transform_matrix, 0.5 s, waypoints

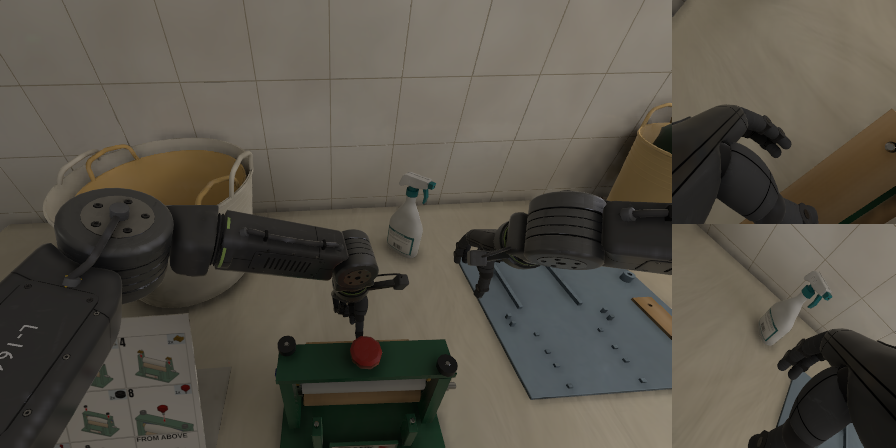R 457 -258 282, 0 1 -100, 100 -5 0, 62, tips 12 2 104, 20 76 106, 5 76 105, -8 34 56, -18 33 50. L 462 -74 133, -46 -1 -89, -89 3 46, 55, tips 12 -5 105, 20 -73 106, 6 -73 106, -8 -34 52, -18 -32 47. Base. Camera 139 -8 664, 77 -6 -63, -7 -100 0
right matrix: 0.050 0.999 -0.003 0.457 0.999 -0.050 0.006 -0.258 0.006 -0.004 -1.000 0.282; gripper: 0.062; thumb: 0.012 0.002 0.104; index: 0.020 0.076 0.106; middle: 0.005 0.076 0.105; ring: -0.008 0.034 0.056; little: -0.018 0.033 0.050
left matrix: -0.021 -0.886 -0.463 0.462 -1.000 0.027 -0.007 -0.074 0.018 0.462 -0.887 0.133; gripper: 0.055; thumb: 0.012 -0.005 0.105; index: 0.020 -0.073 0.106; middle: 0.006 -0.073 0.106; ring: -0.008 -0.034 0.052; little: -0.018 -0.032 0.047
base: 0.000 0.000 0.000

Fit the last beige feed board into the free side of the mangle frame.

right matrix: 0.050 0.999 -0.004 0.457 0.999 -0.050 0.006 -0.258 0.006 -0.004 -1.000 0.282; middle: 0.005 0.077 0.105; ring: -0.008 0.034 0.055; little: -0.017 0.033 0.050
left matrix: -0.022 -0.887 -0.462 0.487 -1.000 0.028 -0.007 -0.075 0.019 0.462 -0.887 0.208; ring: -0.008 -0.034 0.055; little: -0.018 -0.033 0.050
